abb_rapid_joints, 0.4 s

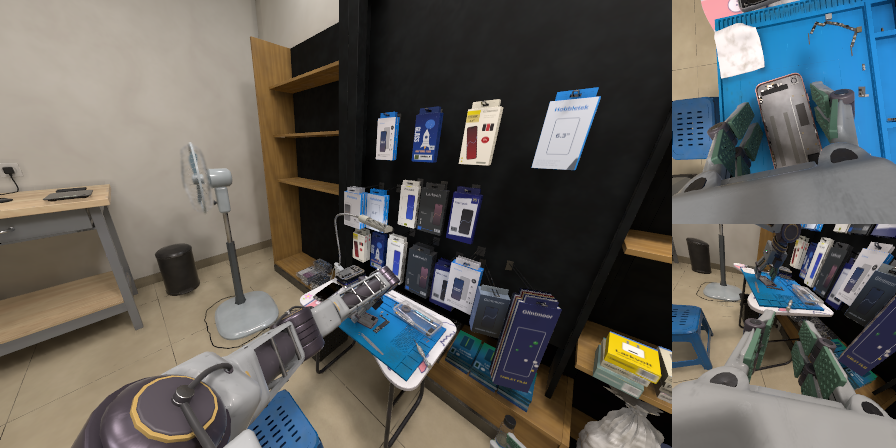R joints 10 32 -39 108 83 -26 126, 532 30 90, 45 87 -21, 89 -46 0, 34. L joints 52 33 -37 47 18 -92 100, 681 570 30, -8 49 -87, 99 17 0, 74. Torso joints 45. Camera 89 69 692, 64 69 -33, 73 -68 0
T_ROB_R: MoveAbsJ [9.6,32.2,-38.7,108.0,82.9,-25.6,126.4], vmax, fine, tool0;
T_ROB_R: g_MoveTo 34.4;
T_ROB_L: MoveAbsJ [52.1,32.8,-36.9,46.7,18.2,-92.3,99.6], vmax, fine, tool0;
T_ROB_L: g_MoveTo 74.0;
Set_torso [45.4];

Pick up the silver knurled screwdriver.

T_ROB_L: MoveAbsJ [52.1,33.7,-36.6,49.1,18.1,-94.0,99.6], vmax, fine, tool0;
T_ROB_L: g_MoveTo 79.9;
